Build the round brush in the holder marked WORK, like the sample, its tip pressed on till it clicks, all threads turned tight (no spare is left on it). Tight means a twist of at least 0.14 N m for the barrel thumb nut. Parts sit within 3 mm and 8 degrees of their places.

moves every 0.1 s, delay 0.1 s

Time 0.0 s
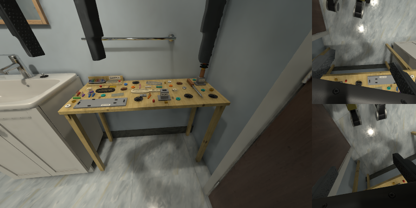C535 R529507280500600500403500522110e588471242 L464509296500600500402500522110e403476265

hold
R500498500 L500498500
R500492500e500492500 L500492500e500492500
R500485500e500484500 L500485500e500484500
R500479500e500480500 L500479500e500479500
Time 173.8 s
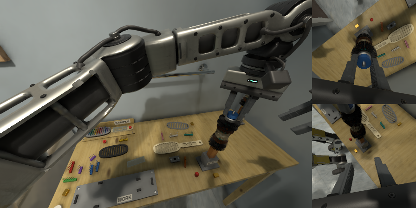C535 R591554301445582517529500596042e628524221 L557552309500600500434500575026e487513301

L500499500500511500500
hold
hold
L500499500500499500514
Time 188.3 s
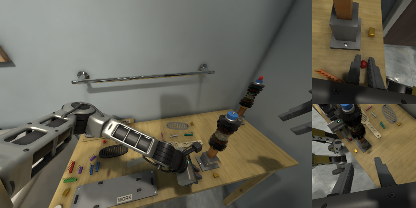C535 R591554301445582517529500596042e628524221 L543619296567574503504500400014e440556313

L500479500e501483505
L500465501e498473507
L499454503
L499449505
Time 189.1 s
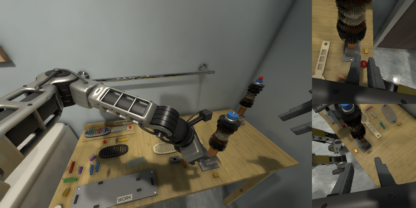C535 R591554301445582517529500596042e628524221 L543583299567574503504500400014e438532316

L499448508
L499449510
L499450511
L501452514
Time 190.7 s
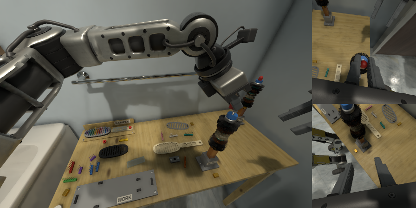C535 R591555301445582517529500596042e628524221 L557543308567574502503500400014e447510313

L504506500
L501507500
L500506500
L500505500
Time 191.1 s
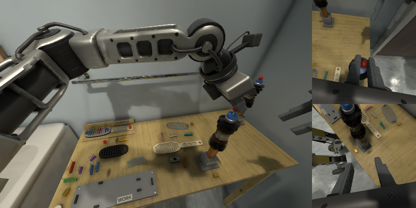C535 R591554301445582517529500596042e628524221 L559545308567574503504500400014e451511313

L499505500
L500505500
L500505500
hold
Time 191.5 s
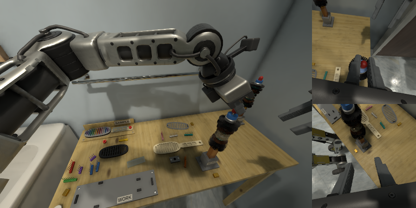C535 R591554301445582517529500596042e628524221 L559547308568574503504500400014e450512313

hold
L500507500
L500510500
L500511500
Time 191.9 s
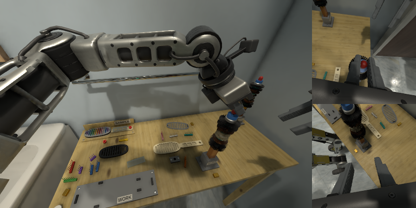C535 R591554301445582517529500596042e628524222 L559547308568573503504500400014e450513314

L500512500
hold
hold
L499507500
L499504500499500503510
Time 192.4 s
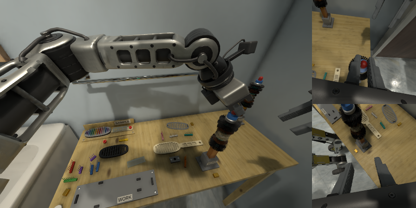C535 R591555301445582517529500596042e628524222 L559547309569573503504501400014e450513314

L500503501499500502509
L501501501500500501500
L500499500
hold
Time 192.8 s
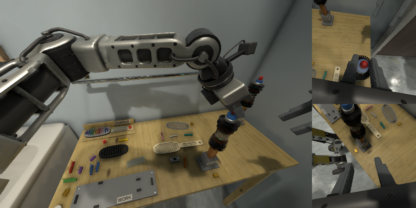C535 R591554301445582517529500596042e628524221 L559548308567574502504500400023e450513314

L500498500500500503500
L500495500500500506500
L500491500499500511500
L499489500499500514500
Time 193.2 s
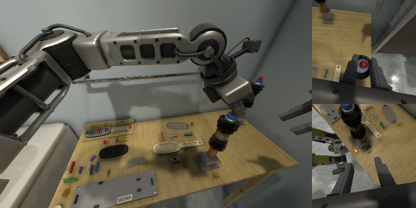C535 R591554301445582517529500596042e628524221 L559547309562579503504500400023e455509312

L499489499499500516500
L499490500499500517500
L499495500499500517500
L498500500500500516500
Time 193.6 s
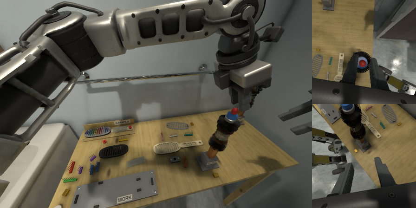C535 R591554301445582517529500596042e628524221 L558542308540591501504500400023e467503307

L498501500500500516500
L498501500499500517500
L499502500499499516500
L499502500500499515484
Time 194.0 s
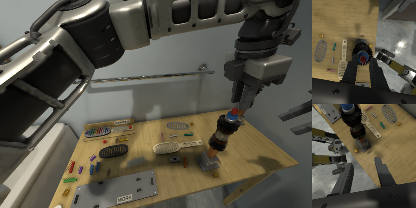C535 R591555301445582517529500596042e628524221 L558542308516599500504499400023e480501300

L499501500500500512500
L499501499500500508500
L499504500500500504500
L500507501
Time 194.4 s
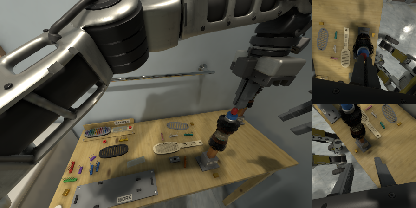C535 R591555301445582517529500596042e628524221 L557543308501600500504500400004e487502296

L500510501
L500512500
L500516500
L501519500
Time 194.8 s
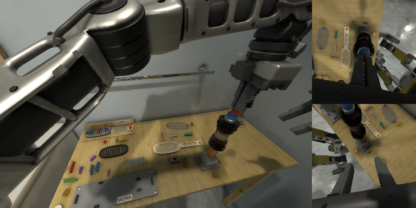C535 R591554301445582517529500596042e628524222 L557546309500600500504500400004e487503297

L500518500
hold
hold
hold
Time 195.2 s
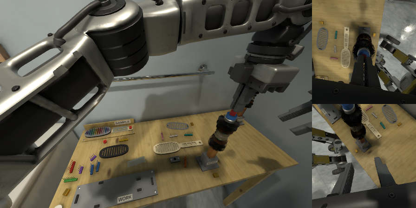C535 R591555301445582517529500596042e629524222 L557546309501600501505501400004e486503298

L501508500
L501501500499501501519
L501499500
hold
hold
